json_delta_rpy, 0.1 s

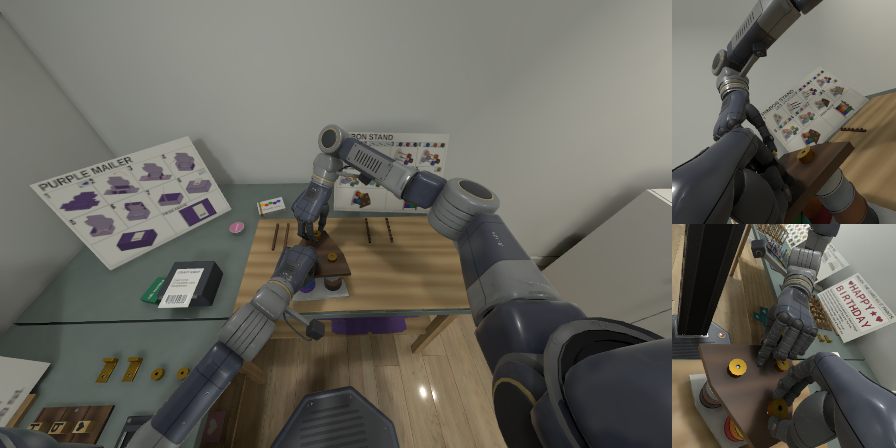R 509 -18 182, 0 0 -100, -70 72 0, 17, tips 15 29 124, 23 61 125, 6 61 126, -10 43 56, -22 42 50. L 429 -7 154, 51 -29 -81, -70 40 -59, 0, tips 21 -44 80, 17 -51 125, 6 -44 75, -10 -40 66, -23 -38 59. Base. Camera 110 -12 643, 67 -10 -73, -15 -99 0

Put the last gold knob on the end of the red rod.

{"right": {"grip": 0.03}}
